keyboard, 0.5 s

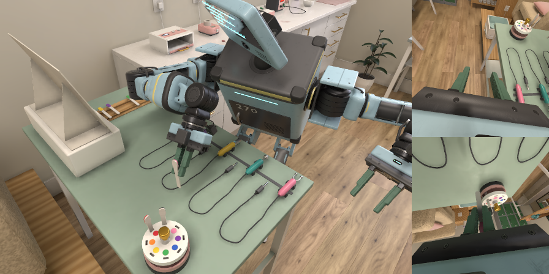R -73 535 506, -30 77 -56, 85 -5 -52, 11. L 381 513 394, -62 65 -43, -56 0 83, 47. Base. Camera 685, 0 63 77, 100 0 0

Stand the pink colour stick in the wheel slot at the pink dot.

R> d9 f5 s93 e3 j4 x11
